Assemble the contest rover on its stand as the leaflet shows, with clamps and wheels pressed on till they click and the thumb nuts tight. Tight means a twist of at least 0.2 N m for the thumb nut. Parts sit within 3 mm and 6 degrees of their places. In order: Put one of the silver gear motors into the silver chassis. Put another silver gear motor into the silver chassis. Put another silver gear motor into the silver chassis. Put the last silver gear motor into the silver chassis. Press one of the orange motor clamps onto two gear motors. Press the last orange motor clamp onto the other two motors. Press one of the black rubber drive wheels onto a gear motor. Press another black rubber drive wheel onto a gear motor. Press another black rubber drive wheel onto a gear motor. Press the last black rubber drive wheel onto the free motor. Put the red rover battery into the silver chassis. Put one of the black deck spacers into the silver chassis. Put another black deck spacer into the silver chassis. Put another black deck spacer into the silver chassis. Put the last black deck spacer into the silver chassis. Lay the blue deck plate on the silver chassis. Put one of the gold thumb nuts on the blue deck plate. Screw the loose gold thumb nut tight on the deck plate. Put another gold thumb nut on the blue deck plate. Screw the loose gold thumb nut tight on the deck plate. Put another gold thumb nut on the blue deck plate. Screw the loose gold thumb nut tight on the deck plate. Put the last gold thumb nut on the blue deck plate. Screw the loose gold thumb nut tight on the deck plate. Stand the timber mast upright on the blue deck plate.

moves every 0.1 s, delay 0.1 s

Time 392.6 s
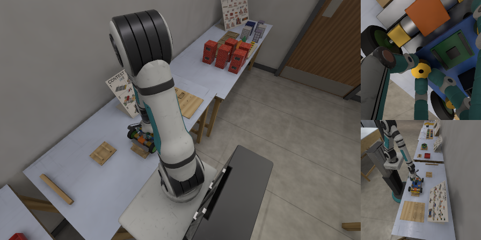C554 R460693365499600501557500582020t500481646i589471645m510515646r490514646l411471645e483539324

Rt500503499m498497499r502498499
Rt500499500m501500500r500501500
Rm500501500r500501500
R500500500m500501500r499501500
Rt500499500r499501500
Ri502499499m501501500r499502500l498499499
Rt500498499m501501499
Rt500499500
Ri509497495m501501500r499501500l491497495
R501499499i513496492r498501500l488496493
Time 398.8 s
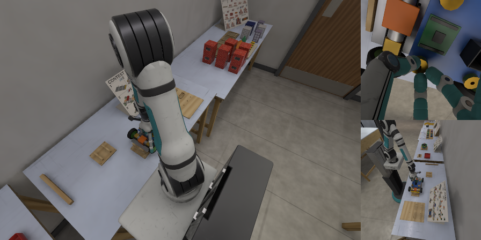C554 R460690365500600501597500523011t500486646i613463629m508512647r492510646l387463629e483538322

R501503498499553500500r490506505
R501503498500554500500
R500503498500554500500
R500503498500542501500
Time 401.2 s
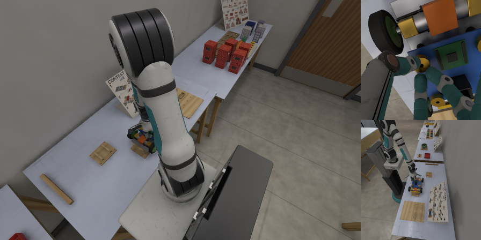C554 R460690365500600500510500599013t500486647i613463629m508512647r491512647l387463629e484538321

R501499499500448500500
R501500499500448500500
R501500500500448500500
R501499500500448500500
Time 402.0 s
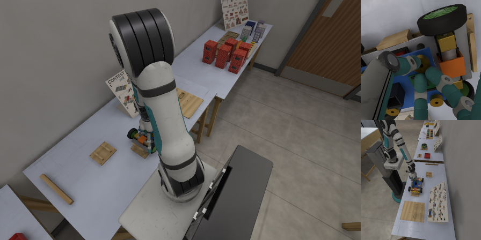C554 R460690365500600500400500508013t500486647i613463629m508512647r491512647l387463629e484538322

R501499499500448500500
R501500500501448500500
R501500500501448500500
R501499499500448500500
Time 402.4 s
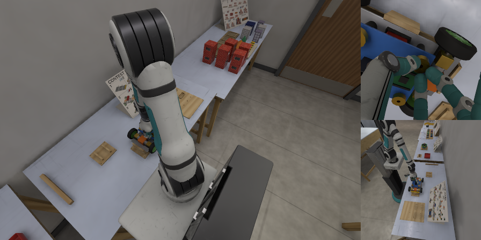C554 R460690365500600500424500435013t500486647i613463629m508512647r491512647l387463629e484538321

R501499499500448500500
R501499500500448500500
R500500500500447500500
R500500500500452500500
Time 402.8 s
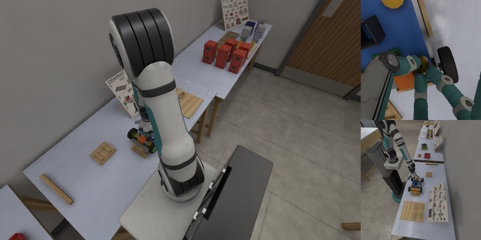C554 R460690365500600500493500400013t500486647i613463629m508512647r491512647l387463629e484538322

R501503500500472500500
R501505500500496500500
R501504500500523500500
R501502500500544500500
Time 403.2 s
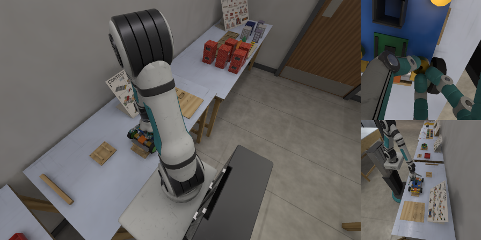C554 R460691365500600500521500402013t500486646i613463629m509511647r492512646l387463629e483538323

R501502500500552500500
R501502500501554500500
R501502500501554500500
R501502500500553500500m499500500
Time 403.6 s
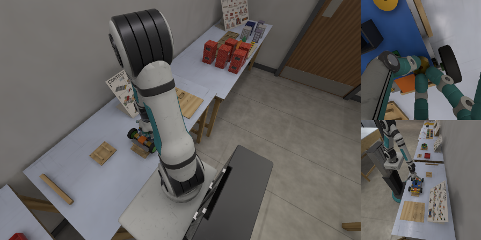C554 R460691365500600500448500415013t500486646i613463629m509511647r492512646l387463629e483538322

R501502500500553500500r499498500
R501502500500554500500
R502502500500554500500
R502502500500554500500m498501500
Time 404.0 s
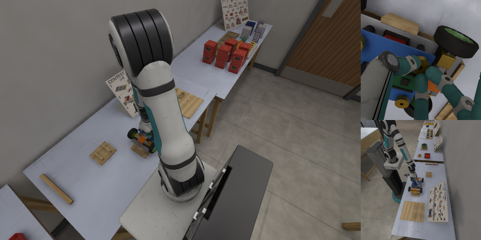C554 R460691365500600500403500478012t500486646i613463629m509511647r492512646l387463629e483538322

R502502500500554500500t500500501
R502502500500553500500
R502502500500553500500r499497500
R502502500499554500500
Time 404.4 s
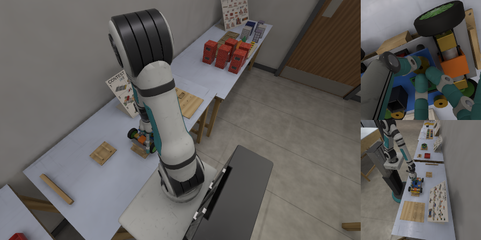C554 R460691365500600501416500554012t500487647i613463629m509512647r492513647l387463629e483538322

R502502500499554500500t500499500
R502502500500553500500t500499500r498497500
R501502499500553500500t500499500r497497500
R501502499500554500500m500499500r497497500
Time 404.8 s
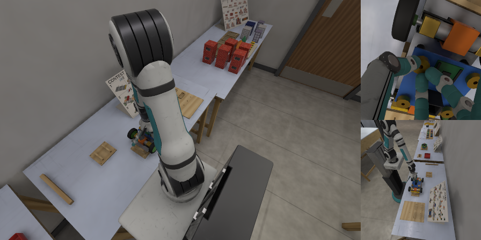C554 R460691365500600500479500598012t500486647i613463629m508512647r493512647l387463629e483538322

R502502499500554500500m501500500
R502502499500553500500
R501502499500553500500r497498500
R501502499500554500500
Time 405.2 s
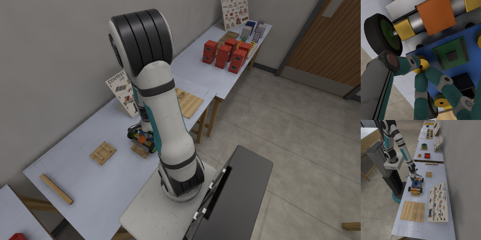C554 R460691365500600500555500583012t500485647i613463629m508512647r492511647l387463629e483538323

R501502499500554501500
R501502499500553501500
R501502499500553500500
R500502499500554500500r497498500
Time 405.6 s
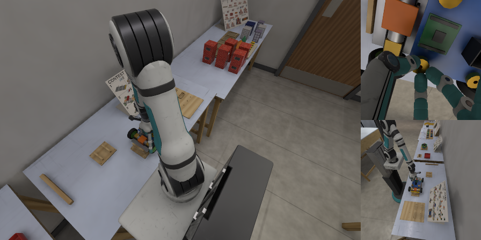C554 R460691365500600500598500519013t500485647i613463629m509512647r492511647l387463629e483538323

R500502499500554500500
R500502499500553500500
R500502499500553500500
R500502500500538500500
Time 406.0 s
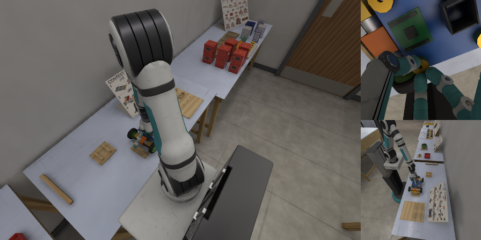C554 R460691365500600500582500443013t500486647i613463629m509512647r492511647l387463629e483538323

R500502500500517500500t500501500
hold
hold
R501499500
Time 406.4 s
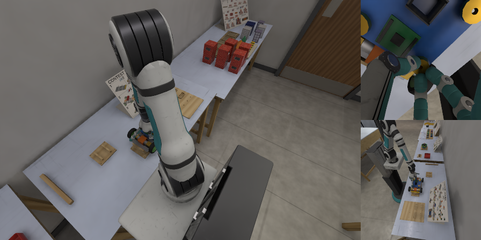C554 R460691365500600500566500425012t500486647i613463629m509512647r491511647l387463629e483538323

R501497500500497500500
R500497499500478500500r500499500
R500498499500458500500t500499500r502501500
R501499500500450500500r503502500
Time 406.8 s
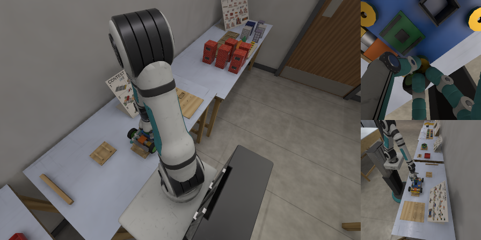C554 R460690365500600500587500451012t500486647i613463629m509512647r490510647l387463629e484538322

R501499500500448500500
R501499500500448500500
R501499500500448500500
R501500500500448500500
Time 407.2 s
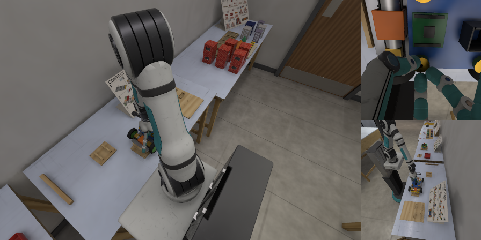C554 R460690365500600500596499527013t500486647i613463629m509512647r492511647l387463629e484538322

R501500500500448500500
R501500499500447500500
R501499499500447500500
R501499500499448500500
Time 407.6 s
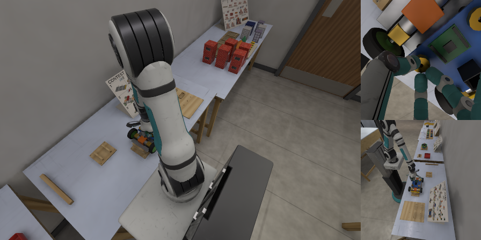C554 R460690365500600501548499588013t500486647i613463629m509512647r492511647l387463629e484538321

R501499500499448500500
R500500500500448500500
R500500500500448500500
R501500499500448500500
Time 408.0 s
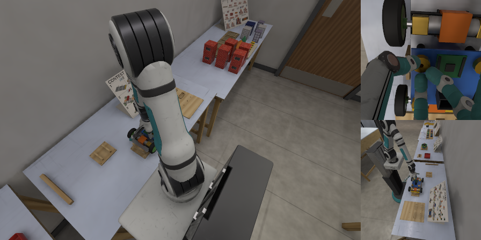C554 R460690365500600500471500596013t500486647i613463629m509512647r492511647l387463629e484538322

R501499500500448500500
R501499500500448500500
R501499500500448500500
R501500499500447500500
